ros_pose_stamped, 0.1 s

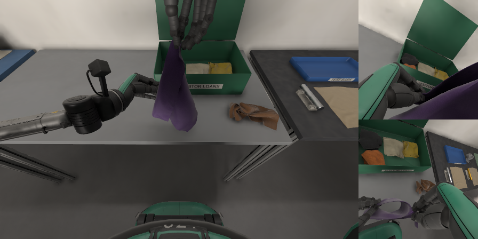R 434 0 343, -25 11 -96, 69 -68 -25, 0, tips 15 43 125, 24 52 126, 4 50 125, -13 47 122, -28 49 109. L 471 56 185, 29 -86 -42, -95 -32 0, 0, tips 14 -42 126, 21 -51 126, 4 -50 126, -13 -47 122, -28 -49 110. Base. Head 0 46. Camera 140 0 472, 59 0 -81, 0 -100 0
right_pose: {position: {x: 0.4335, y: 0.0004, z: 0.3430}, orientation: {x: -0.912, y: -0.387, z: 0.094, w: 0.097}}
right_gripper: {position: 0.0000}
right_thumb: {thumb_x: 0.0147, thumb_y: 0.0427, thumb_z: 0.1248}
right_index: {index_x: 0.0236, index_y: 0.0523, index_z: 0.1263}
right_middle: {middle_x: 0.0035, middle_y: 0.0504, middle_z: 0.1252}
right_ring: {ring_x: -0.0127, ring_y: 0.0469, ring_z: 0.1220}
right_little: {little_x: -0.0276, little_y: 0.0490, little_z: 0.1094}
left_pose: {position: {x: 0.4706, y: 0.0556, z: 0.1854}, orientation: {x: 0.684, y: -0.491, z: 0.439, w: 0.313}}
left_gripper: {position: 0.0000}
left_thumb: {thumb_x: 0.0137, thumb_y: -0.0415, thumb_z: 0.1258}
left_index: {index_x: 0.0210, index_y: -0.0512, index_z: 0.1258}
left_middle: {middle_x: 0.0040, middle_y: -0.0499, middle_z: 0.1264}
left_ring: {ring_x: -0.0127, ring_y: -0.0470, ring_z: 0.1220}
left_little: {little_x: -0.0278, little_y: -0.0486, little_z: 0.1096}
base: {forward: 0.0000, left: 0.0000, turn_left: 0.000}
head: {pan: 0.001, tilt: 0.798}

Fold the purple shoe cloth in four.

right_pose: {position: {x: 0.4335, y: 0.0004, z: 0.3431}, orientation: {x: -0.912, y: -0.387, z: 0.094, w: 0.097}}
right_thumb: {thumb_x: 0.0161, thumb_y: 0.0586, thumb_z: 0.1189}
right_index: {index_x: 0.0205, index_y: 0.0400, index_z: 0.1215}
right_middle: {middle_x: 0.0041, middle_y: 0.0470, middle_z: 0.1234}
right_ring: {ring_x: -0.0126, ring_y: 0.0476, ring_z: 0.1219}
right_little: {little_x: -0.0277, little_y: 0.0497, little_z: 0.1094}
left_pose: {position: {x: 0.4705, y: 0.0556, z: 0.1854}, orientation: {x: 0.684, y: -0.491, z: 0.439, w: 0.313}}
left_thumb: {thumb_x: 0.0170, thumb_y: -0.0617, thumb_z: 0.1191}
left_index: {index_x: 0.0197, index_y: -0.0384, index_z: 0.1213}
left_middle: {middle_x: 0.0046, middle_y: -0.0439, middle_z: 0.1235}
left_ring: {ring_x: -0.0127, ring_y: -0.0469, ring_z: 0.1220}
left_little: {little_x: -0.0277, little_y: -0.0486, little_z: 0.1095}
base: {forward: 0.0001, left: 0.0000, turn_left: 0.000}
head: {pan: 0.001, tilt: 0.796}
